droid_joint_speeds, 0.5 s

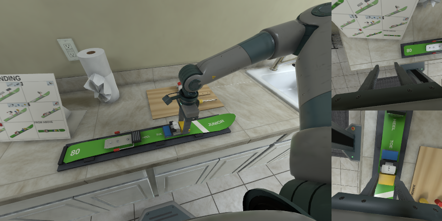R joints 114 39 -120 132 -86 68 -3, 452 -180 53, 1 -1 -100, 100 -1 1, 54. L joints 149 74 -123 111 -67 107 36, 439 483 283, 0 0 -100, 1 -100 0, 56. Torso joints 712. Base. Head -14 46. Camera 132 -17 524, 67 -16 -72, -23 -97 0

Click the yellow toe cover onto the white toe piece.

[-0.02, 0.00, -0.01, -0.01, -0.02, -0.01, -0.01, 0.66, -0.01, -0.01, 0.00, -0.01, 0.00, -0.01, -0.01, 0.56, -0.002, 0.000, 0.000, 0.000, 0.00, 0.00]
